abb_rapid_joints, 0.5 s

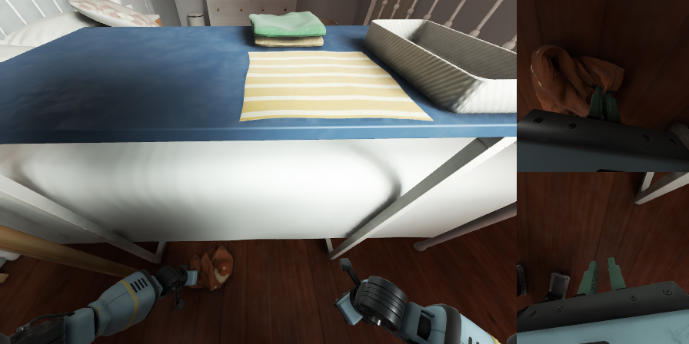R joints 36 48 -40 123 -156 80 22, 329 -263 272, 4 -1 -100, 49 -87 3, 20. L joints 63 31 -72 54 -140 24 -140, 424 286 45, 20 -13 -97, 0 99 -13, 4. Torso joints 68. Base. Head 0 52. Camera 308 0 933, 62 0 -78, 0 -100 0
T_ROB_R: MoveAbsJ [35.6,47.7,-39.9,123.2,-156.2,80.1,21.7], vmax, fine, tool0;
T_ROB_R: g_MoveTo 19.9;
T_ROB_L: MoveAbsJ [62.6,30.8,-72.2,54.4,-140.1,24.0,-139.7], vmax, fine, tool0;
T_ROB_L: g_MoveTo 3.8;
Set_torso [67.7];
Set_base [0.0,0.0,0.0];
Set_head [0.0,51.5];

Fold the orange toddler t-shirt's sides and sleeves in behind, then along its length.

T_ROB_L: MoveAbsJ [55.8,40.1,-66.8,77.5,-153.8,34.6,-126.7], vmax, fine, tool0;
T_ROB_L: g_MoveTo 4.1;
Set_base [0.0,-0.2,0.0];
